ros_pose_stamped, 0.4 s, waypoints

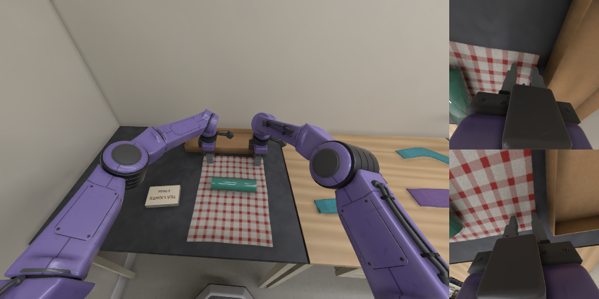R 651 -106 17, 0 0 -100, 100 -1 0, 31. L 653 106 16, 0 0 -100, 100 0 0, 30. Base. Head 4 46. Camera 131 5 616, 69 5 -72, 7 -100 0
right_pose: {position: {x: 0.6515, y: -0.1064, z: 0.0167}, orientation: {x: 0.711, y: 0.703, z: 0.001, w: 0.000}}
right_gripper: {position: 0.0312}
left_pose: {position: {x: 0.6527, y: 0.1057, z: 0.0164}, orientation: {x: 0.708, y: 0.706, z: 0.000, w: 0.001}}
left_gripper: {position: 0.0298}
base: {forward: 0.0000, left: 0.0000, turn_left: 0.000}
head: {pan: 0.069, tilt: 0.802}

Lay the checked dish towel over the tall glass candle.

right_pose: {position: {x: 0.6497, y: -0.1064, z: 0.0145}, orientation: {x: 0.711, y: 0.704, z: -0.001, w: -0.002}}
left_pose: {position: {x: 0.6506, y: 0.1062, z: 0.0135}, orientation: {x: 0.708, y: 0.706, z: 0.000, w: 0.001}}
base: {forward: 0.0008, left: 0.0000, turn_left: 0.000}
head: {pan: 0.069, tilt: 0.797}
